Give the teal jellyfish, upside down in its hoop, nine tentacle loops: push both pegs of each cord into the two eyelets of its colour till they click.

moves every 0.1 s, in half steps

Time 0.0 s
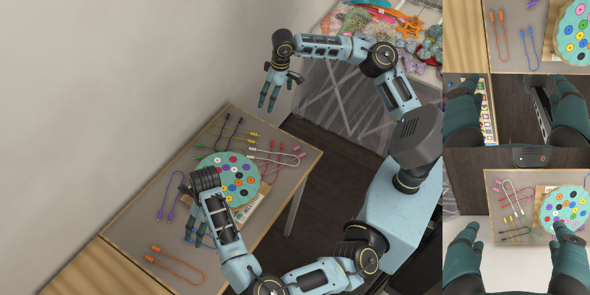C553 R547750501500600500442500419112t519434631i519566631m481566631r481434631e623708498 L491766387500600500558500581112t519566631i519434631m481434631r481566631e524723319

R504500500t500501500i500499500m500499500r500501500 L502498500t500499500i500501500m500501500r500499500
R504502500t500512500i500488500m500488500r500512500 L504500500t500488500i500512500m500512500r500488500
R504506500 L504504500
Rt500511500i500489500m500489500r500511500 L504506499t500489500i500511500m500511500r500489500
R502504498t500510499i500490499m500490499r500510499 Lt500489500i500511500m500511500r500489500
Rt500511500i500490500m500490500r500510500 L502502498t500489500i500511500m500511500r500489500
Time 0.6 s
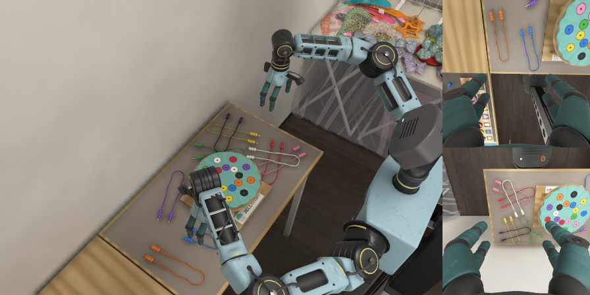C553 R547751501500600500442500419088t519448631i519553632m481553632r481447632e623708498 L491766387500600499558500581089t519552631i519447631m481447631r481553631e524723319

Rt500511500i500489500m500489500r500511500 Lt500489500i500511500m500511500r500489500
Rt500512500i500489500m500489500r500511500 Lt500489500i500511500m500511500r500489500
Rt500512500i500489500m500489500r500511500 Lt500489500i500511500m500511500r500489500
Rt500512500i500489500m500489500r500511500 Lt500489500i500511500m500511500r500489500
Rt500512500i500489500m500489500r500511500 Lt500488500i500511500m500511500r500489500
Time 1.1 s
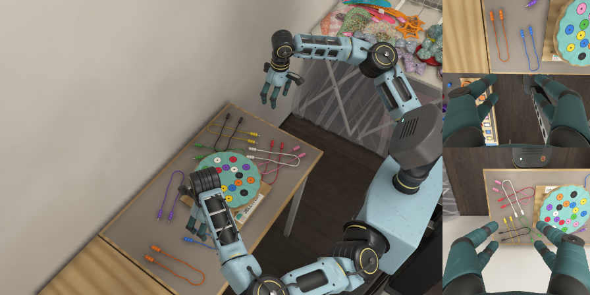C553 R547751501500600500442500419055t519466631i519537631m481537631r481463631e623708498 L491767387500600500558500581056t519535631i519463632m481463632r481537632e524723319

Rt500512500i500488500m500488500r500512500 L504498500t500488500i500512500m500512500r500488500
R506498501t500512500i500488500m500488500r500512500 L506498501t500487500i500512500m500512500r500488500
Rt500512500i500487500m500487500r500513500 Lt500487499i500513499m500513499r500487499
Rt500506500i500487500m500487500r500513500 Lt500494499i500513499m500513499r500487499
Rt500504500i500494500m500494500r500506500 Lt500495500i500506500m500506500r500494500
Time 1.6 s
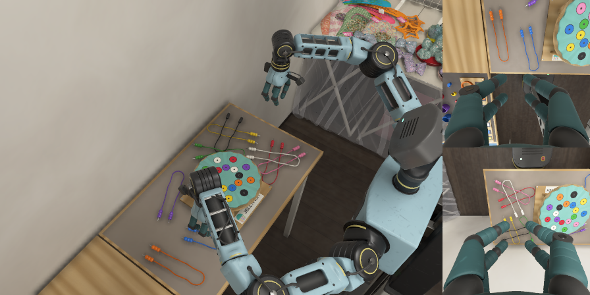C553 R547751501500600500442500419021t519483631i519520632m481520632r481480632e623708498 L491767387500600500558500581022t519517631i519479631m481479631r481521631e524723319

R504500499i500497499m500497499r500503499 Lt500498500i500505500m500505500r500495500
Rt500507498i500492497m500492497r500508497 Lt500496500i500504499m500504499r500496499
Rt500501500i500497500m500497500r500503500 Lt500490496i500515494m500515494r500485494
Lt500501500i500501500m500501500r500499500 B501500500
Lt500503501 B506502500
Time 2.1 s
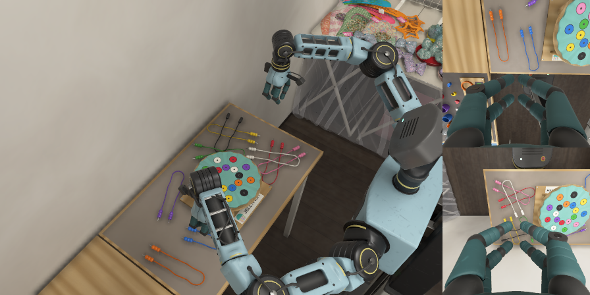C553 R548751501500600500442500419010t519487631i519514630m481514630r481486630e623708498 L491767387500600500558500581005t519510629i519489629m481489629r481511629e524723319

Ri500501500m500501500r500499500 B515505499
B526509499
B536512498
B544515498
B549516497
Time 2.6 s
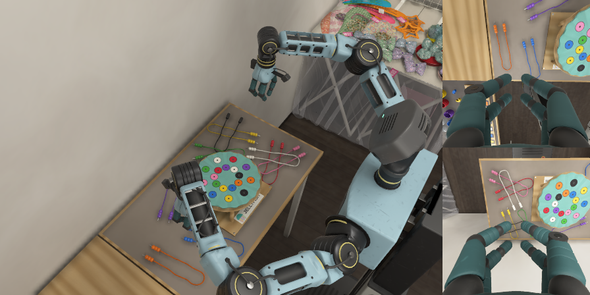C553 R536751505500600500442500419013t519485631i519515631m481515631r481485631e609709502 L479766391500600500559500581014t519515631i519485631m481485631r481515631e509723324

L502498498 B551517498
B550517498
B548516498
B544515497
B537513498
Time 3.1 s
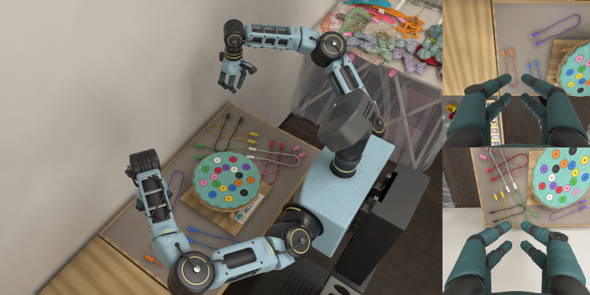C553 R508751515500600500441500419013t519485631i519515631m481515631r481485631e585708511 L450767401500600500559500580014t519515631i519485631m481485631r481515631e483723332

B528510499
B518506499
hold
hold
hold
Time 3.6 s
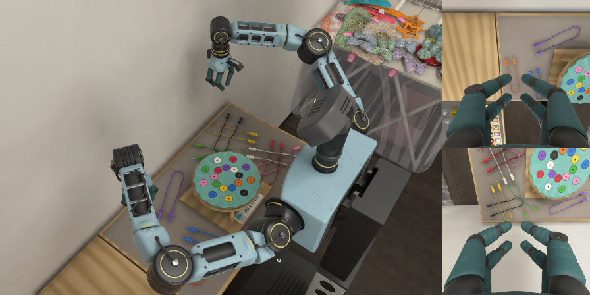C553 R500751518500600500441500420013t519485631i519515631m481515631r481485631e577708514 L442766404500600500560500580014t519515631i519485631m481485631r481515631e474723335

hold
hold
hold
hold
hold
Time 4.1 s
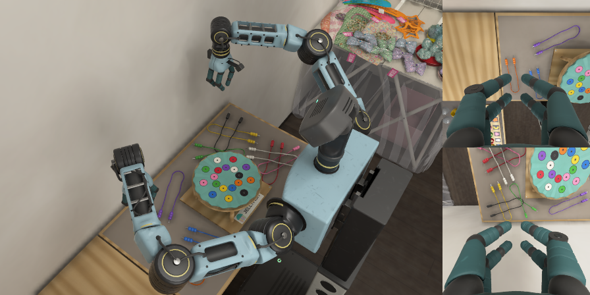C553 R500752518500600500440500420013t519485631i519515631m481515631r481485631e576708513 L442767404500600499560500580014t519515631i519485631m481485631r481515631e474723336

hold
R504494499 L504494500
R502482500e494484499 L502482500e498482504
R502466500e496466500 L502464500e498464504
R502450500e496450500 L502450500e498448504
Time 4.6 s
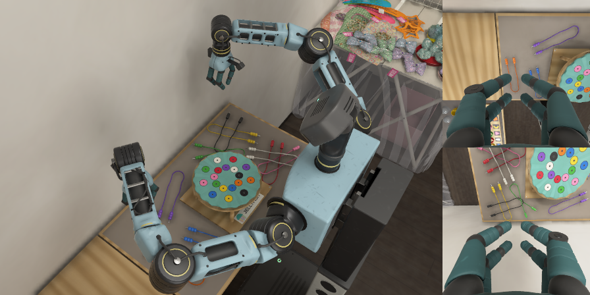C553 R500749518500600500440500420013t519485631i519515631m481515631r481485631e576706513 L442764404500600499560500580014t519515631i519485631m481485631r481515631e474721336

R504448499e496448500 L504446499e500444504
R504456499e496458500 L504456499e498454504
hold
hold
hold
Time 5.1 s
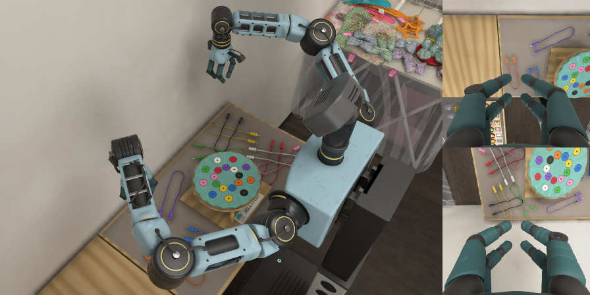C553 R501742518500600500440500420013t519485631i519515631m481515631r481485631e576699513 L442757404500600499560500580014t519515631i519485631m481485631r481515631e474714335

hold
hold
hold
L517508492
L530520484498500498500
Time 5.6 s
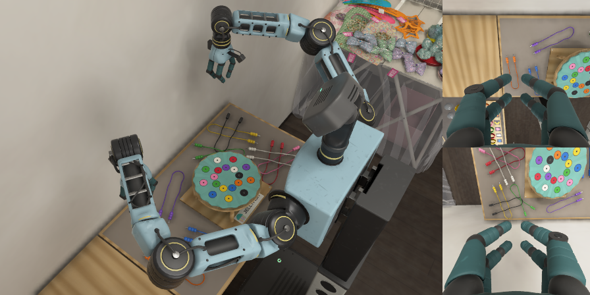C553 R500742518500600500440500420013t519485631i519515631m481515631r481485631e576699513 L442757404500600499560500580014t519515631i519485631m481485631r481515631e474714335

L550536472497500494500
L565550462495500491500
L578558453493498491500
L583562450491498489500
L580560453
